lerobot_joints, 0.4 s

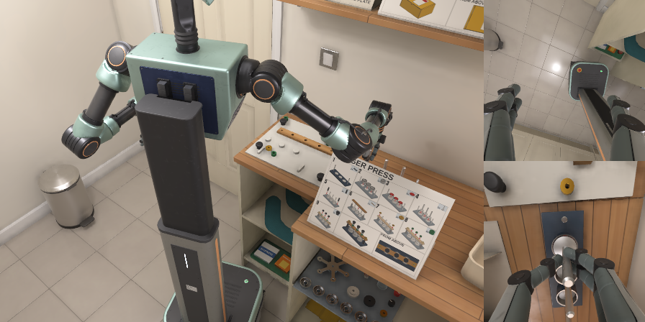R joints -2 54 79 56 -79 11, 405 -572 113, 4 0 -100, 94 -34 4, 0, tips 0 -10 145, 12 6 147, -12 7 146. L joints -39 26 138 20 -96 109, 215 282 127, 0 0 -100, 0 -100 0, 126, tips 0 75 145, 12 -74 147, -12 -74 147. Torso joints 931. Base. Camera -922 -514 1203, 70 26 -66, 32 -95 -3
{"right_j1.pos": -2.5, "right_j2.pos": 54.4, "right_j3.pos": 79.1, "right_j4.pos": 55.6, "right_j5.pos": -78.7, "right_j6.pos": 10.9, "right_grip.pos": 0, "right_thumb_x.pos": 0.0, "right_thumb_y.pos": -10.4, "right_thumb_z.pos": 145.2, "right_index_x.pos": 11.5, "right_index_y.pos": 6.4, "right_index_z.pos": 146.9, "right_middle_x.pos": -11.5, "right_middle_y.pos": 7.2, "right_middle_z.pos": 146.1, "left_j1.pos": -39.3, "left_j2.pos": 25.5, "left_j3.pos": 138.3, "left_j4.pos": 19.6, "left_j5.pos": -95.6, "left_j6.pos": 108.8, "left_grip.pos": 100, "left_thumb_x.pos": 0.0, "left_thumb_y.pos": 75.1, "left_thumb_z.pos": 145.4, "left_index_x.pos": 11.5, "left_index_y.pos": -74.1, "left_index_z.pos": 146.5, "left_middle_x.pos": -11.5, "left_middle_y.pos": -74.1, "left_middle_z.pos": 146.5, "t1.pos": 931.0, "forward.pos": 0.0, "left.pos": 0.0, "turn_left.pos": 0.0}

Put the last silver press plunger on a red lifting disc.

{"right_j1.pos": -1.1, "right_j2.pos": 51.7, "right_j3.pos": 76.3, "right_j4.pos": 53.0, "right_j5.pos": -77.8, "right_j6.pos": 8.9, "right_grip.pos": 0, "right_thumb_x.pos": 0.0, "right_thumb_y.pos": -7.1, "right_thumb_z.pos": 143.8, "right_index_x.pos": 11.5, "right_index_y.pos": 2.2, "right_index_z.pos": 145.2, "right_middle_x.pos": -11.5, "right_middle_y.pos": 4.3, "right_middle_z.pos": 145.1, "left_j1.pos": -39.3, "left_j2.pos": 25.5, "left_j3.pos": 138.3, "left_j4.pos": 19.6, "left_j5.pos": -95.6, "left_j6.pos": 108.8, "left_grip.pos": 100, "left_thumb_x.pos": 0.0, "left_thumb_y.pos": 75.2, "left_thumb_z.pos": 145.4, "left_index_x.pos": 11.5, "left_index_y.pos": -74.1, "left_index_z.pos": 146.5, "left_middle_x.pos": -11.5, "left_middle_y.pos": -74.1, "left_middle_z.pos": 146.5, "t1.pos": 931.0, "forward.pos": -0.1, "left.pos": 0.0, "turn_left.pos": 0.0}
